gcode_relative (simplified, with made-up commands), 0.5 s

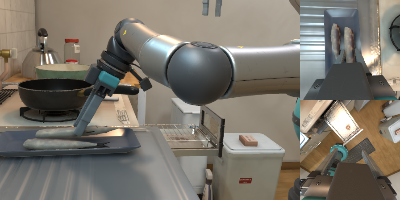R 438 -190 1109, 0 0 -100, 0 -100 0, 80. L 440 395 838, 36 31 -88, 76 -64 8, 32. Camera -108 885 1061, 58 -79 -21, -80 -60 4

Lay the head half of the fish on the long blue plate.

T2 G91 G1 X0.5 Y-0.5 Z-9.7 A0.0 B0.0 C0.0 S30.6
